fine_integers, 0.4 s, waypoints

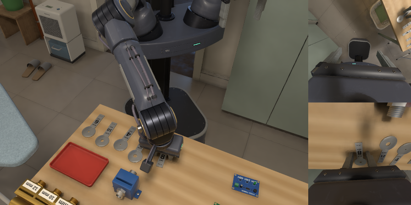R 614 -283 14, -20 17 -97, -64 -77 0, 38. L 444 28 310, 0 0 -100, 0 -100 0, 110. Camera 1013 -470 677, -66 26 -71, 37 93 0
61379,-28276,1419,-28453,10346,3772,3783,44441,2797,30983,-31406,4,13,11000

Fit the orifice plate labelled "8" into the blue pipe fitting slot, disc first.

61423,-28246,1215,-28521,10385,3814,0,44486,2823,30953,-31411,5,3,11000
